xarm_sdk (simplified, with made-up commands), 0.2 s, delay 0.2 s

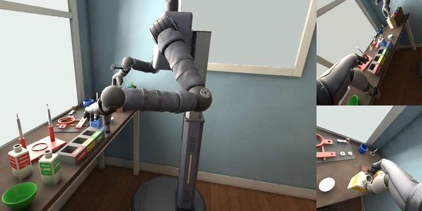R 399 -206 993, 0 0 -100, 77 -64 0, 20, tips 15 29 124, 24 64 125, 6 64 125, -10 41 59, -22 41 53. L 291 432 1015, 18 -19 -97, -65 72 -26, 96, tips 15 12 123, 21 -106 124, 4 -106 125, -13 -107 122, -28 -104 102. Base. Camera 25 1127 1362, 6 -94 -33, -100 -8 4
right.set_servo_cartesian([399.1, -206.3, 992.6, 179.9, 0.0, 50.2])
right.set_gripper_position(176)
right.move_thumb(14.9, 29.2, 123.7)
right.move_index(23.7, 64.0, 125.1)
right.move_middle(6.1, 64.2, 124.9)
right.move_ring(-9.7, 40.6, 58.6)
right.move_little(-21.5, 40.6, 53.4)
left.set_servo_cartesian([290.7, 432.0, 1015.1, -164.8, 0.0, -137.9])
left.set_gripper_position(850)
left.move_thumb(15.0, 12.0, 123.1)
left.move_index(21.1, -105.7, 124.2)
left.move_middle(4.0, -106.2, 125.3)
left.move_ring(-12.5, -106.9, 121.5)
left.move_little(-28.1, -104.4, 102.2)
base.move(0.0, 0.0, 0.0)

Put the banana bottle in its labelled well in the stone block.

right.set_servo_cartesian([399.8, -205.3, 1016.5, 179.9, 0.1, 50.4])
right.set_gripper_position(42)
right.move_thumb(17.8, 50.2, 116.7)
right.move_index(21.9, 52.9, 122.0)
right.move_middle(5.4, 53.3, 120.9)
right.move_ring(-9.7, 41.9, 56.1)
right.move_little(-21.5, 41.6, 51.5)
left.set_servo_cartesian([290.5, 431.9, 1015.2, -164.8, 0.0, -137.9])
